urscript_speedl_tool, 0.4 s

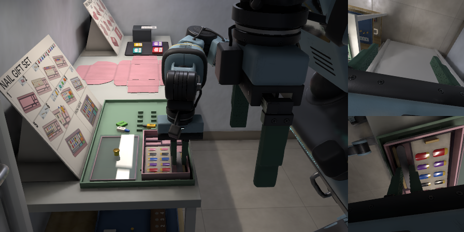R 21 504 721, 0 100 0, -100 0 -7, 14. L 91 203 326, 0 100 0, 5 0 -100, 110. Base. Camera 536, 1 46 89, 100 -2 0

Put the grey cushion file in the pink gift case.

speedl(in_tool([-0.014, 0.002, 0.000, 0.00, 0.00, 0.00]), a=5) # right
rq_move(232) # right
speedl(in_tool([0.000, 0.000, 0.000, 0.00, 0.00, 0.00]), a=5) # left
rq_move(0) # left
set_base([0.000, 0.000, 0.000])
